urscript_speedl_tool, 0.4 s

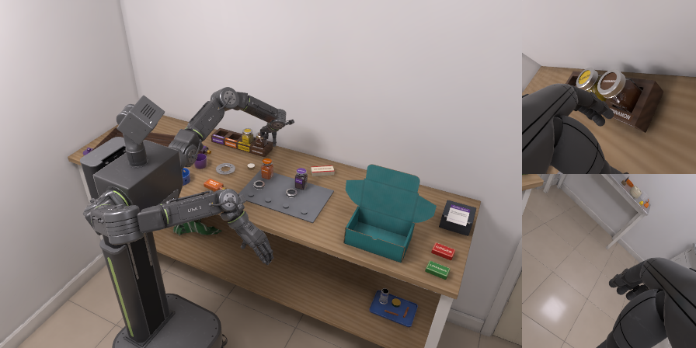R -35 1035 1010, 0 100 -1, 86 0 -50, 81, tips 13 -10 103, 18 89 104, 3 90 105, -11 90 102, -24 88 86. L 20 1209 1936, 0 100 0, 51 0 -86, 66, tips 13 0 105, 20 -78 105, 5 -79 105, -8 -34 56, -18 -33 50. Base. Camera 1348, -1 59 81, 100 2 0

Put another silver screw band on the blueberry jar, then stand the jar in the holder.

speedl(in_tool([-0.010, 0.007, 0.004, 0.00, 0.01, 0.00]), a=5) # right
rq_move(0) # right
set_thumb([0.000, 0.000, 0.000]) # right
set_index([0.000, 0.000, 0.000]) # right
set_middle([0.000, 0.000, 0.000]) # right
set_ring([0.000, 0.000, 0.000]) # right
set_little([0.000, 0.000, 0.000]) # right
speedl(in_tool([-0.004, 0.009, -0.006, 0.00, 0.00, 0.00]), a=5) # left
rq_move(47) # left
set_thumb([0.000, 0.000, 0.000]) # left
set_index([0.000, 0.000, 0.000]) # left
set_middle([0.000, 0.000, 0.000]) # left
set_ring([0.000, 0.000, 0.000]) # left
set_little([0.000, 0.000, 0.000]) # left
set_base([0.116, -0.173, -0.210])
